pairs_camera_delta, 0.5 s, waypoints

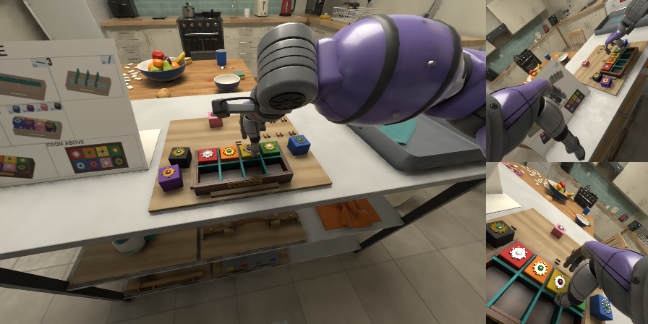R 19 -48 402, 2 67 75, -20 -73 66, 56, tips 15 10 125, 24 81 126, 6 80 126, -10 43 57. L -398 -25 106, 1 69 72, -26 70 -67, 96, tips 15 12 123, 21 -106 124, 4 -106 125, -13 -107 122. Base. Head -10 46. Camera 333, 0 -69 -72

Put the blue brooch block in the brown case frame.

R: position x=+131 y=-34 z=+23 rotation rx=-1.8 ry=-2.3 rz=-0.7 grip=+9 thumb thumb_x=+0 thumb_y=-3 thumb_z=+0 index index_x=+0 index_y=+6 index_z=+0 middle middle_x=+0 middle_y=+6 middle_z=+0 ring ring_x=+0 ring_y=-2 ring_z=+9 | L: position x=+0 y=+0 z=+0
